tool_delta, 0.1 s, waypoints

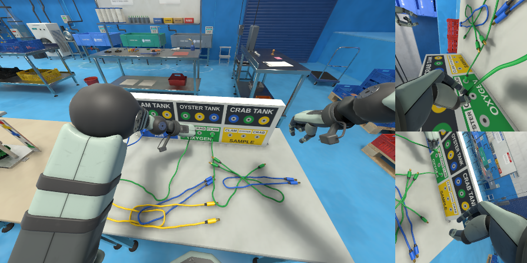R 321 293 306, 19 98 6, -32 0 95, 10, tips 13 23 105, 13 56 105, 5 37 63, -8 34 55. L -35 439 465, 8 79 61, -100 8 3, 0, tips 10 -29 105, 14 -45 106, 6 -38 52, -9 -36 47. Base. Head 7 41. Camera 1369, 0 66 75, 100 0 0

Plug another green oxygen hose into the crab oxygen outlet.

R500500500500500499499t500500500i500499501m500500500r500500500 L519474535508501511501t503488497i502513495m500500500r500501500 B500500500
